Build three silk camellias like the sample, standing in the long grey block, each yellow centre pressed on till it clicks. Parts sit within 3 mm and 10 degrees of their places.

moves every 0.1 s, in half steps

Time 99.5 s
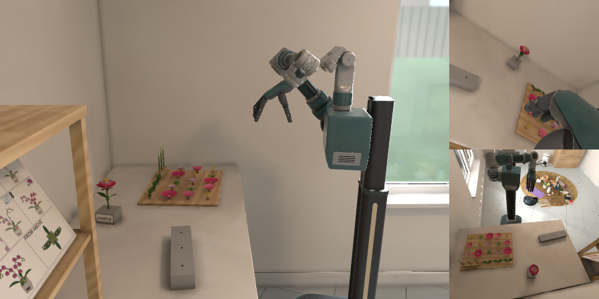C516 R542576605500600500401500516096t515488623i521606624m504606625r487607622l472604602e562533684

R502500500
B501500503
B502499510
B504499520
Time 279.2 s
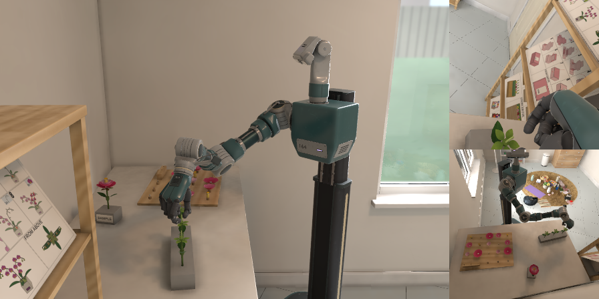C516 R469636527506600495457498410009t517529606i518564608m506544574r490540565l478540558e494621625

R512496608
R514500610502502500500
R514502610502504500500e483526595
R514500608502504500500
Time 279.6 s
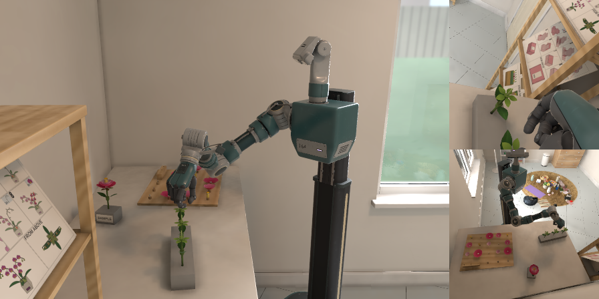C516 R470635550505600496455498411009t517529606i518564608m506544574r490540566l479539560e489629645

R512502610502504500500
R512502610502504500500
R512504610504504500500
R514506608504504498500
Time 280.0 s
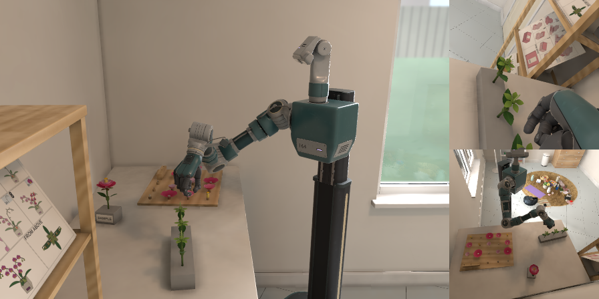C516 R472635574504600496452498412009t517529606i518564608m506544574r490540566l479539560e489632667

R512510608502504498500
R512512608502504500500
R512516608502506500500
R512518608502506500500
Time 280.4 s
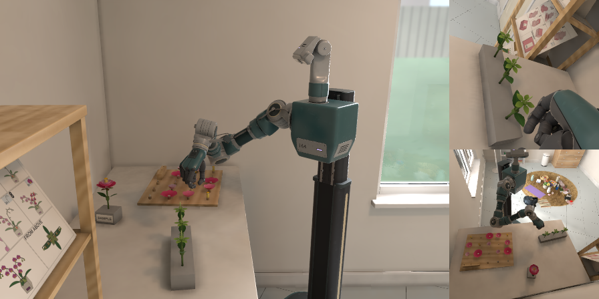C516 R474638598504600497448499414009t517529606i518564608m506544574r490540566l479539560e493631692

R513520606502504500500e547476621
R515520602502504500500e565500598
R513520602504504502500e583520582
R511522601502504502500e596526573
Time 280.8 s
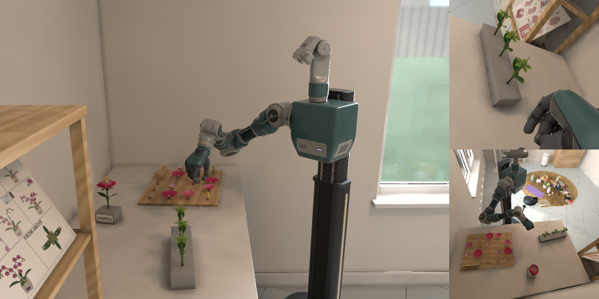C516 R476643621503600497445499416009t517529606i518564608m506544574r490540566l479539560e507631714

R511522603502506500500e603530564
R511522605504506500500
R511522605504506500500
R511524605502506500500
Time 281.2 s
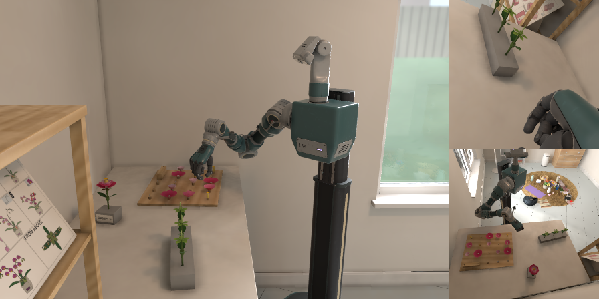C516 R478647644502600498442499419009t517529606i518564608m506544574r490540566l479539560e530637726

R509524605502506502500
R509524605
R509524605502504500500
R509524605502506500500
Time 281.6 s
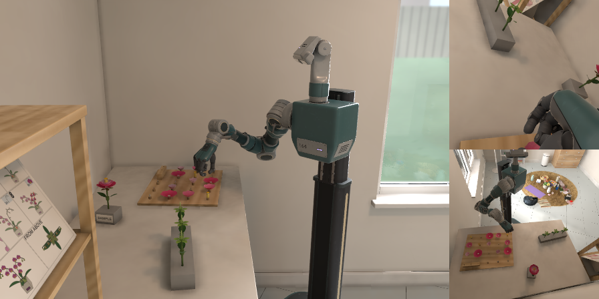C516 R480652668501600498439499421009t517529606i518564608m506544574r490540566l479539560e553640730

R509524603
R507524603502504500500
R507522603502504500500
R509522603502504500500
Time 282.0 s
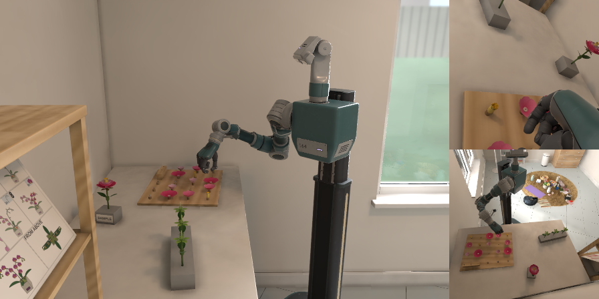C516 R482657691500600499436499423009t517529606i518564608m506544574r490540566l479539560e568639730

R507524599502504500500
R506528593
R504532569502502500500
R503536536
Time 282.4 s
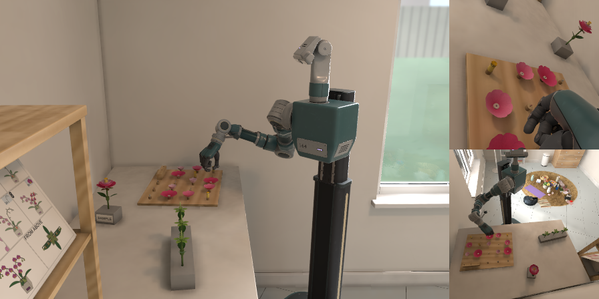C516 R483664711500600499435500424009t517529606i518564608m506544574r490540566l479539560e574638730

R501526510
hold
hold
R500500496
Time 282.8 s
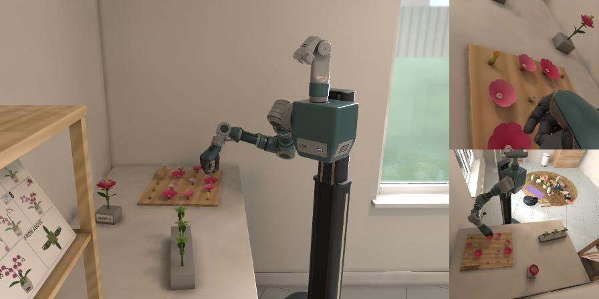C516 R484667713500600500435500424009t517529606i518564608m506544574r490540566l479539560e575638729

hold
hold
R496500496
hold
hold
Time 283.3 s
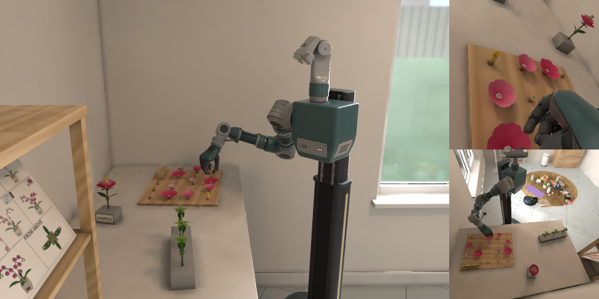C516 R483667713500600500435500424009t517529606i518564608m506544574r490540566l479539560e575638729

hold
Rt500500501i500501501
Rt501496507i499507509m499500508
Rt501482516i499520516m499506527
Rt501468517i501533515m499531546
Rt498466510i506532507m501553541
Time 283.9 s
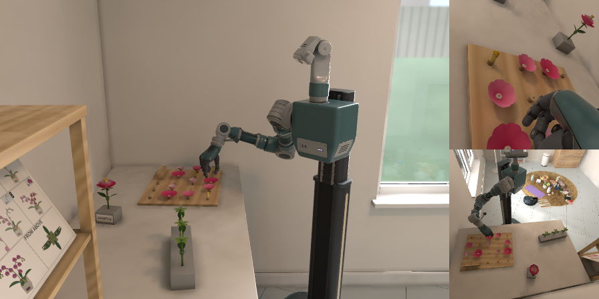C516 R483667713500600500435500424040t519512622i518588624m505548602r490540566l479539560e575638729

Rt498476501i503517500m502551523
Rt497489498i503506499m500530505
Rt498495499i502502500m500517500
hold
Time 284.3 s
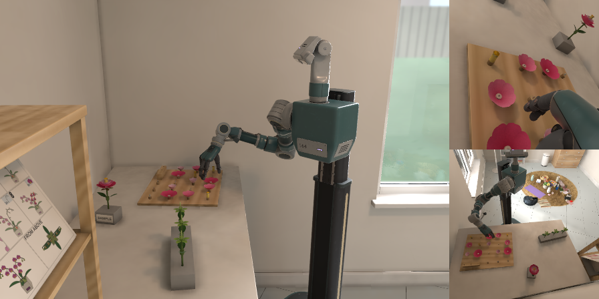C516 R483667712500600500435500424096t515488623i522605624m506600625r490540566l479539560e575638729

hold
hold
R500506498t500505502i501496501m500495500
R500512498t500509502m500490500
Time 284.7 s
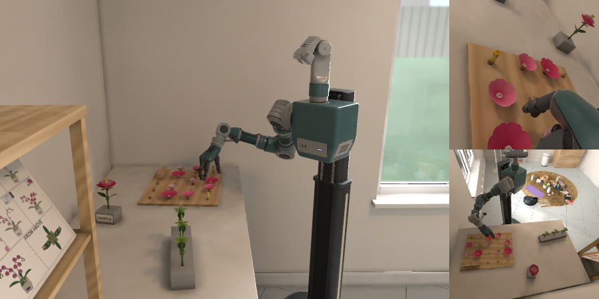C516 R483668713500600500435500424096t515490624i524600626m506603625r490540566l479539560e575638729

R500514498i500497500m500490500
R500514498t500505500i500501499m500495500
R500516498i500503498m500498500
R500516498t500500499i500504498m500499500
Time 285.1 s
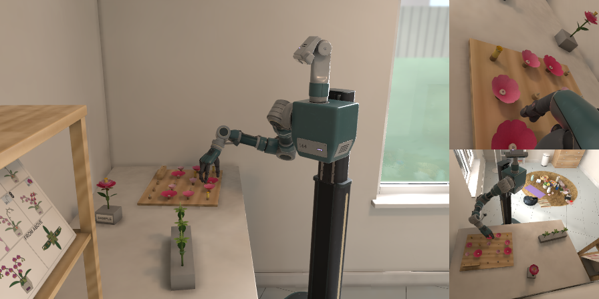C516 R483672713500600500435500424083t515497625i523595627m506596625r490540566l479539560e575639728

R500514498t500501499i500509498
R500514498t500503501i500506499m500497500r500500499
Rt500502500i501506498m500499500r499500500
R500502498i501499499
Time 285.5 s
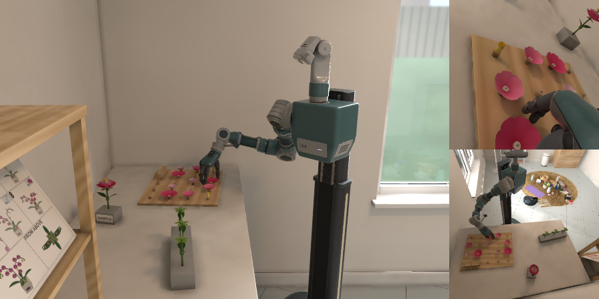C516 R483674713500600500435500424083t515499625i524601626m506594625r490540566l479539560e576640728

Ri500497500m500501500
Ri500495500
Rt500502500i500493500m500498500r501500500
Rt500508500i500489500m500492500
Rt500510500i500489500m500490500
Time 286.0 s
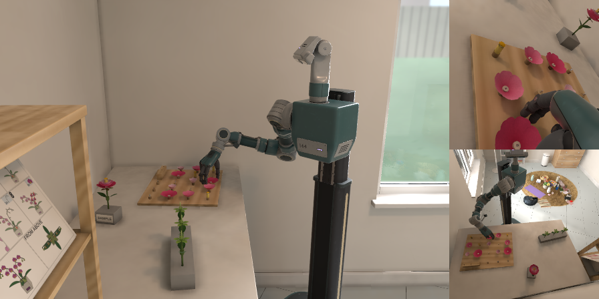C516 R483674713500600500435500424075t515502625i524591626m506592625r490540566l479539560e576640728

Rt500504500i500501500m500498500l500500499
Rt500507500i500499500m500498499r500500497l500500497
Rt500508500
Rt500509500i500496500m500495500r500500497l501500497
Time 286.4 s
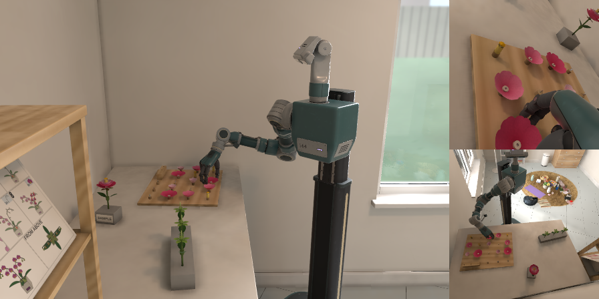C516 R483674713500600500435500424068t515506624i524589626m506588625r491540564l479539557e576640728

Ri500496500m500494500r500500497l501501498
Rt501509500i499495500l501501498
Rr500500497l500500498
Rr499500497l500500498
R500498498
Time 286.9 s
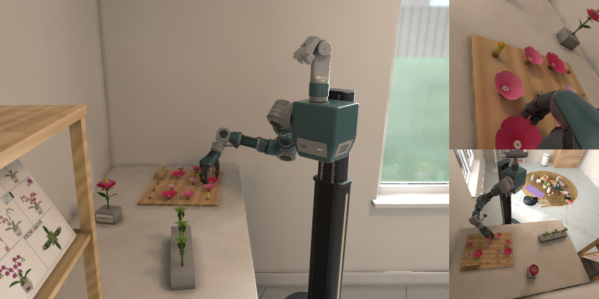C516 R483674713500600500435500424066t515507624i524589625m506587625r490540559l479540554e576640728

R500488498i500496500r500501497l500501498
R500476496
R501462492
R500454482t500509500r499501499l500501499
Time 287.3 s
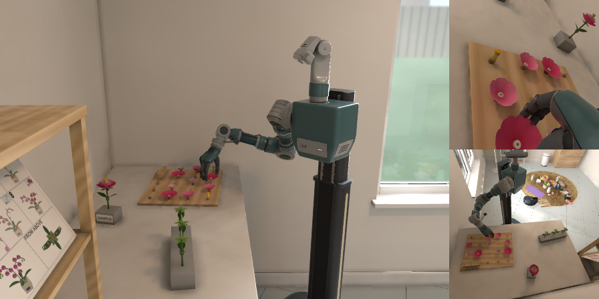C516 R483668712500600500434500424066t515507624i524589625m506587625r491541557l479541552e575639729

R495458449
R492468415500498500500
R489474397r500502499l500500499
R488474392500498500500
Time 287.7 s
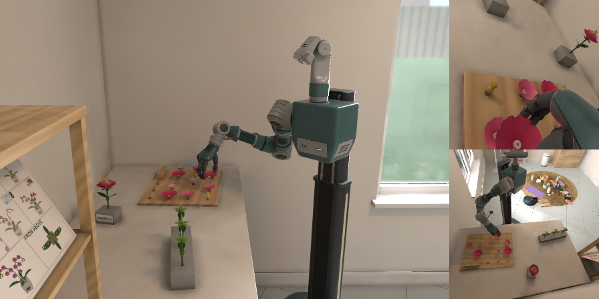C516 R481661694500600500435500424066t515507624i524589625m506587625r490542556l478542551e570639730

R488476390498496500500
R490476393
R490476393500498500500e428510492
R490476393500496500500e419508489
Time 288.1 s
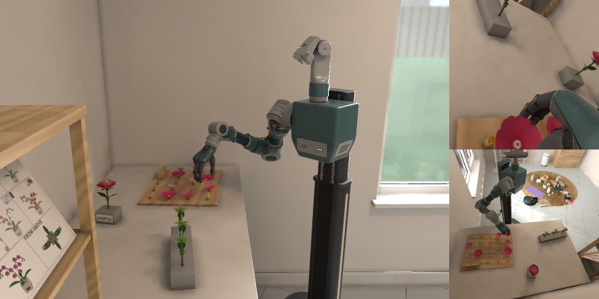C516 R478656670500600500437500422066t515507624i524589625m506587625r490543556l478542551e556641729

R487476394e411502486
R489476395500496500500
R489476395
R489476395498496500500
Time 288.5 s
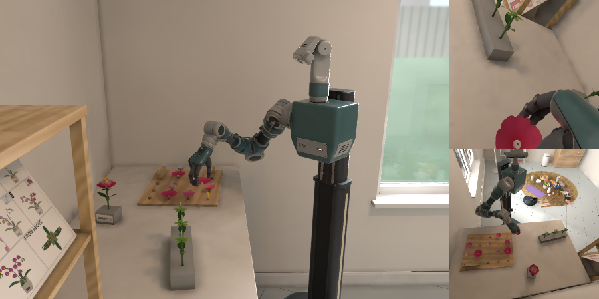C516 R475650647500600501439501421066t515507624i524589625m506587625r490543556l478542551e535639726

R489476395498496500500
R489476395e396476454
R487476394498496502500e401476443
R487476394e410480432
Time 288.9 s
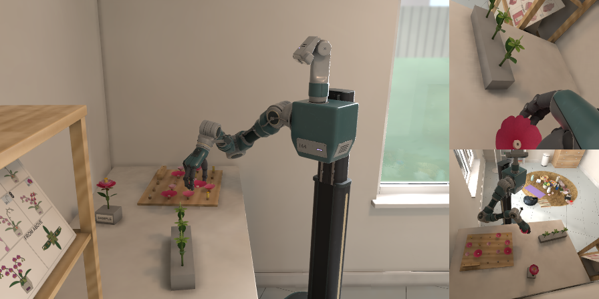C516 R472645624500600500441500419066t515507624i524589625m506587625r490543556l478542551e511634716

R489474395498496500500e419490414
R489474395e433504400
R488474392498496500500e446512389
R490474393e458512386
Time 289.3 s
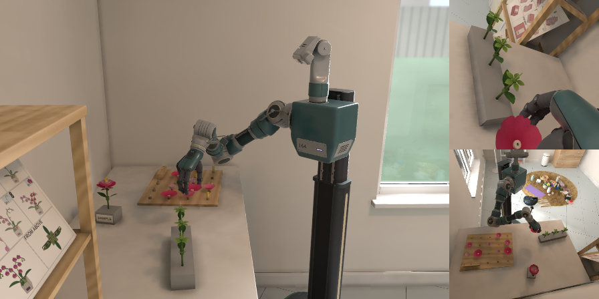C516 R469640601501600500444501417066t515507624i524589625m506587625r490543556l478542551e496633694

R489474395498496502500e466506386
R489476395
R489474395498496502500
R489474397
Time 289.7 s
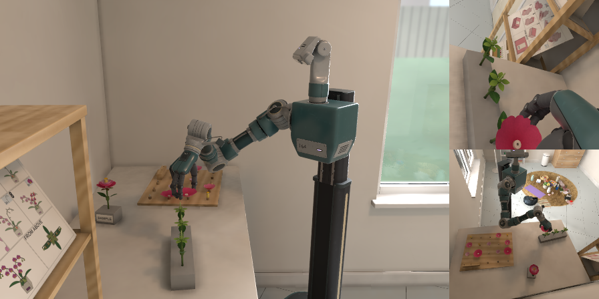C516 R466635578500600500446500416066t515507624i524588625m506587625r490543556l478542551e489633669

R489474397
R489474397498498500500
R489476399
R491478405498498502500
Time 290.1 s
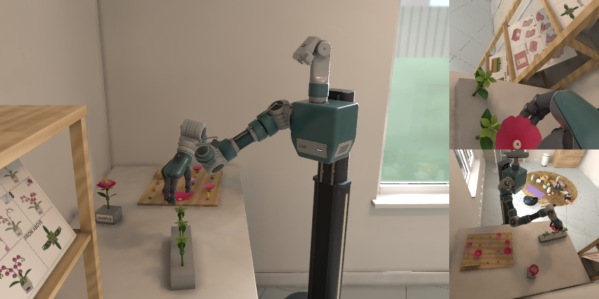C516 R463630555501600500447501415066t515507624i524588625m506587625r490543556l478542551e488627647

R493482427
R496488451
R498494478
R501498494
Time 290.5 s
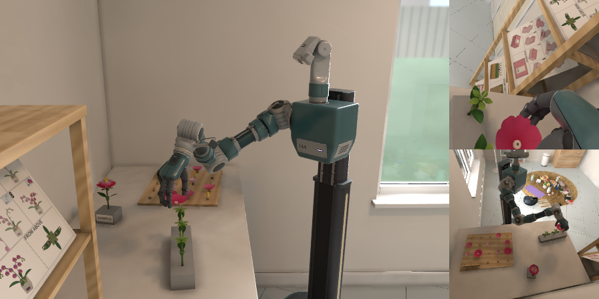C516 R462628546500600500447500415066t515507624i524588625m506587625r490543556l478542551e488622637

hold
hold
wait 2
R506498503
R508498503
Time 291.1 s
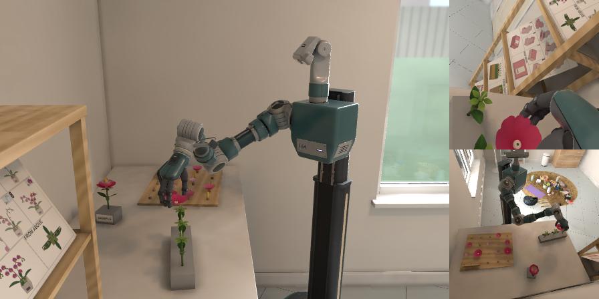C516 R462628546500600499447499415066t515507624i524588625m506587625r490543556l478542551e489623637

R506498503
hold
hold
hold
R504502500
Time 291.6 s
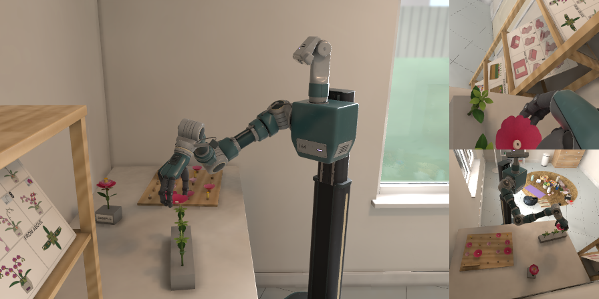C516 R463628546500600499447499415066t515507624i524588625m506587625r490543556l478542551e489623637

R506506501
R506508501
R506508501
R508508503
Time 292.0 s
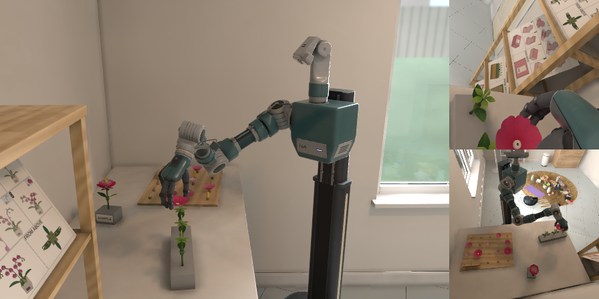C516 R463630547500600499447499415066t515507624i524588625m506587625r490543556l478542551e489624637

R508508503
R506508501
R506508501
R508510501
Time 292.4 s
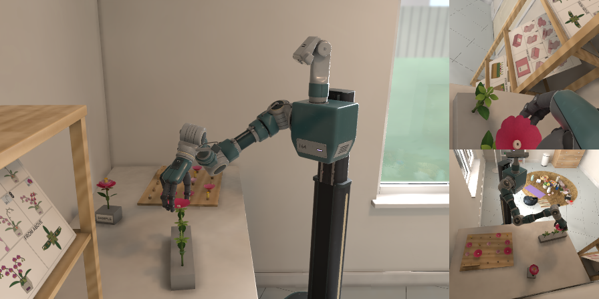C516 R464632547500600499447499415066t515507624i524588625m506587625r490543556l478542551e489625638

R508510503
R506508503
R506508503
R506508501
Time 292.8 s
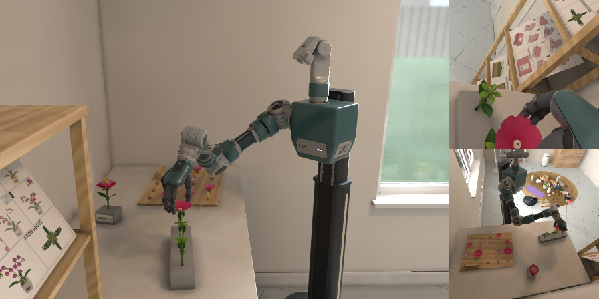C516 R465634547500600499447499415066t515507624i524588625m506587625r490543556l478542551e490627639

R506508501
R506508501
R506510503
R506510503
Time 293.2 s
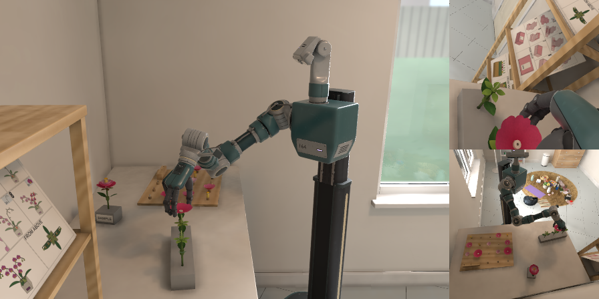C516 R465636548500600499447499415066t515507624i524588625m506587625r490543556l478542551e490628640

R508508501
R506506501
R504506500
R502506500
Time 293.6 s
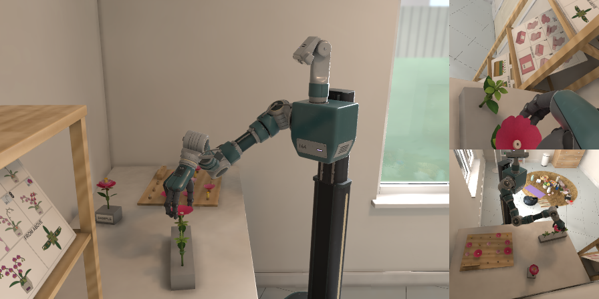C516 R466638548500600499447499415066t515507624i524588625m506587625r490543556l478542551e491629641

R504506500
R504506500
R502506500
R502508500
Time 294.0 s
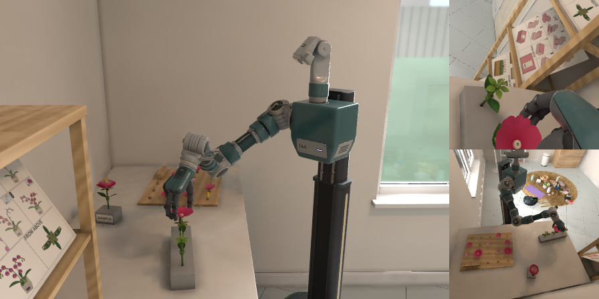C516 R466640548500600499447499415066t515507624i524588625m506587625r490543556l478542551e491630641

R502510500
R502510498
R500510498
R502510498
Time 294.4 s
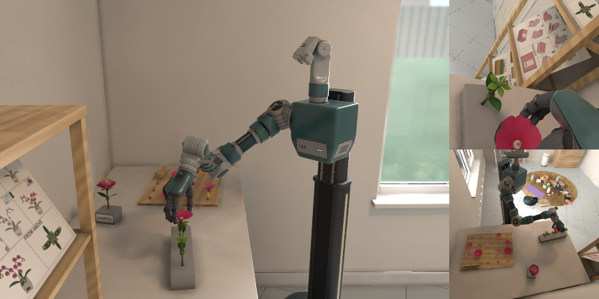C516 R466642547500600499447499415066t515507624i524588625m506587625r490543556l478542551e492631642

R502510500
R502510500
R500510498
R502506498
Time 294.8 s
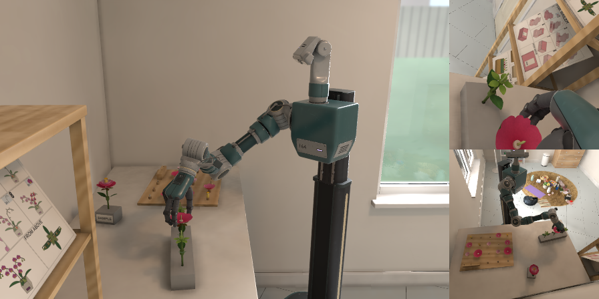C516 R465644547500600499447499415066t515507624i524588625m506587625r490543556l478542551e492632642

hold
Ri498495500m501495499
R502500500
Rt500508500i499496500m501496499
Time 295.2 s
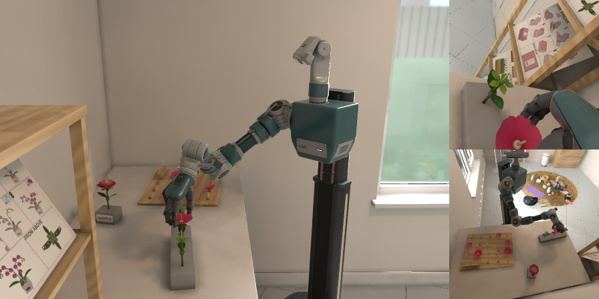C516 R465645547500600499447499415066t515507624i523588625m506587625r490543556l478542551e492632642

Rt500504500i500498500m500498500
Rt500499500i501500500m499500500
Ri500501500m500501500
Rt500499500i500502500m500502500
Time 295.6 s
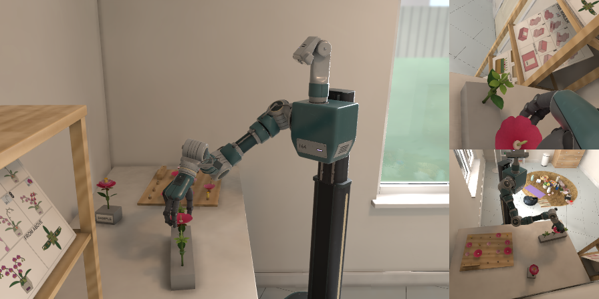C516 R465645547500600499447499415069t515505624i524589625m506588625r490543556l478542551e492632642

Rt500498500i500503500m500503500
Rt500497500i500504500m500504500
Rt500494500i500505500m500506500r500499502l500499501
Ri500503500r500498506l501498506
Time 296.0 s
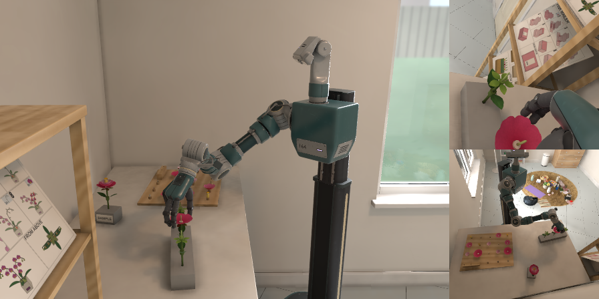C516 R465645547500600499447499415078t515501624i524595625m506593625r490542557l478541551e492632642

Rr500499504l500499504
Rr500497504l500499503
R504484500r500498504l501498503
R504464502
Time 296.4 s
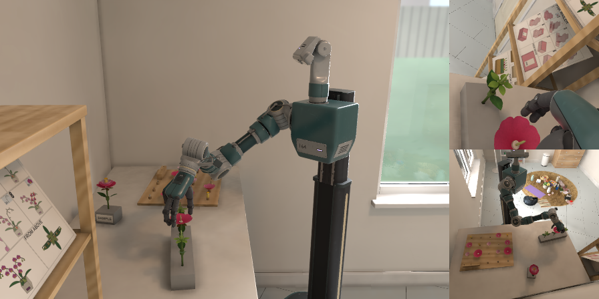C516 R465643547500600499447499415081t515498624i524595625m506595625r490539563l479539557e492632642

R500456522
R495458556r500501502l500500501
R492472586l500501501
R491488604502502500500
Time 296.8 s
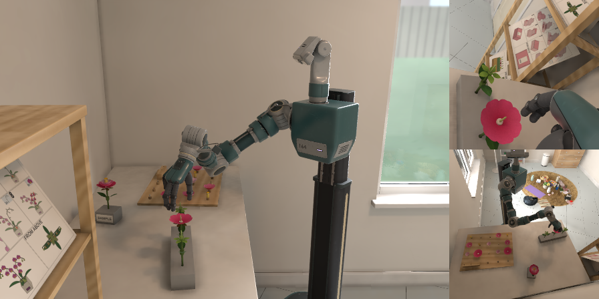C516 R464635561499600499447499415081t515498624i524595625m506595625r490540565l479538559e489630649

R490500610l500501501
R490502610
R490504610500502498500
R490506610
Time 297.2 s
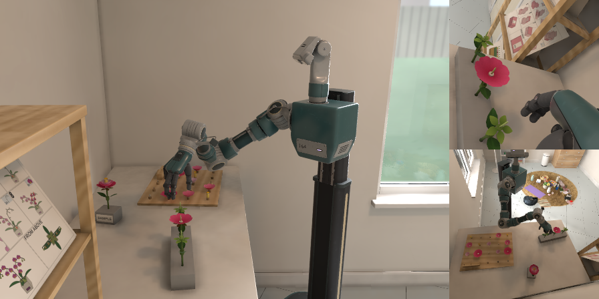C516 R460636585500600499445499416081t515498624i524595625m506595625r490540566l478539559e489632671

R490510610502502500500
R490512610502502500500
R490514608502504498500
R490516608
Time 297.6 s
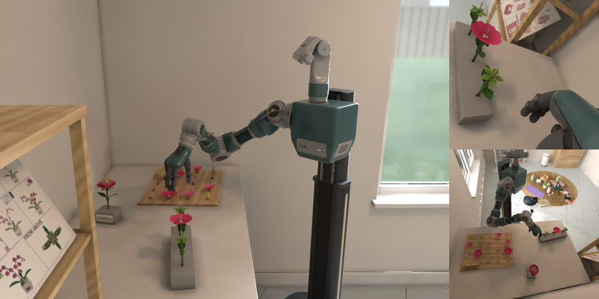C516 R457639609500600499443500417081t515498624i524595625m506595625r490540566l478539559e494630695

R490516606500502500500
R490516606500502500500
R488518605502504500500e562502572
R488520605
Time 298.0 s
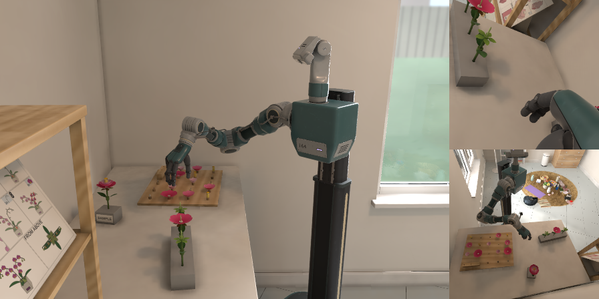C516 R454643633500600499442499419081t515498624i524595625m506595625r490540566l478539559e505627716

R488520605502504500500
R488520607
R486520607502504500500
R486520607
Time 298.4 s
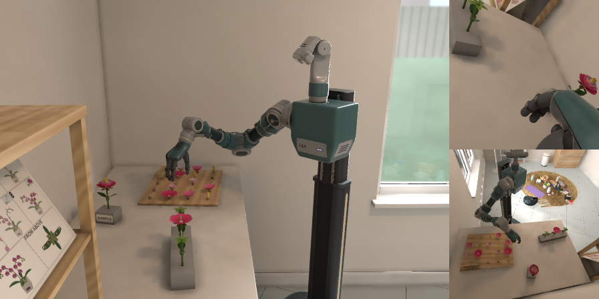C516 R451647657499600500440499420081t515498624i524595625m506595625r490540566l478539559e520633723

R488520607
R488520609502504498500
R486520609
R486520607500504500500
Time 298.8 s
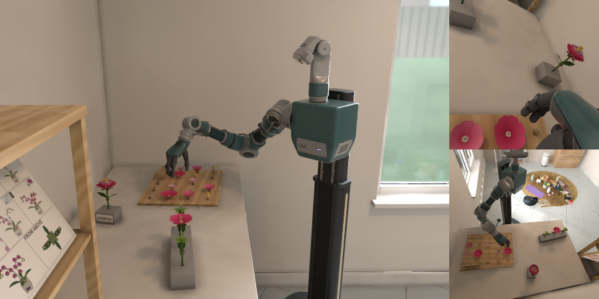C516 R448652681500600500438500422081t515498624i524595625m506595625r490540566l478539559e530636727

R488520605
R488520607502502500500
R486518607502504500500
R486518607
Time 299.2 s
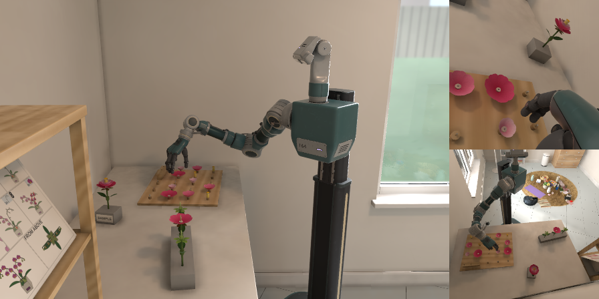C516 R445657705500600500436500423081t515498624i524595625m506595625r490540566l478539559e534636729

R486518605502502500500
R486518607502502500500
R486520605
R487522599502502500500
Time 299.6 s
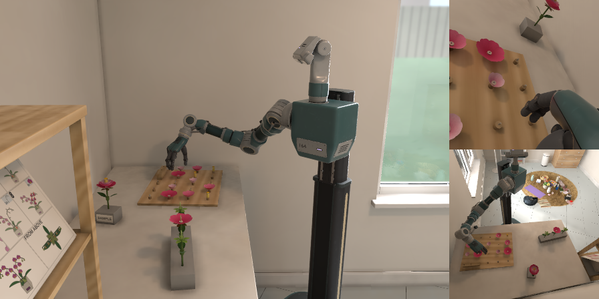C516 R442661728500600499435500424081t515498624i524595625m506595625r490540566l479539559e533632731

R489528573
R494534540
R499526514
R502512502
